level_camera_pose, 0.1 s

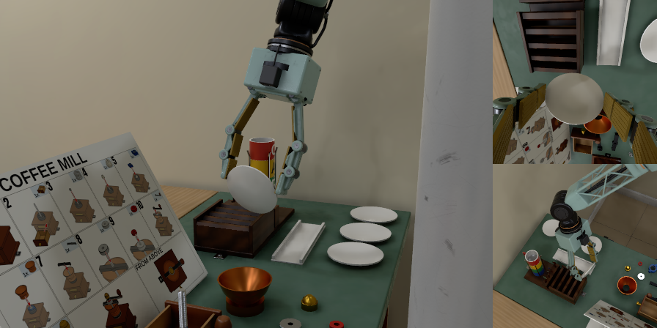R 14 284 1010, -27 93 -24, 86 12 -49, 106. Base. Camera 454, 0 25 97, 100 1 0
R504571502473593476586512451106 B500500500

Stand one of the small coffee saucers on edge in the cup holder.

R497571508474590465589508455099
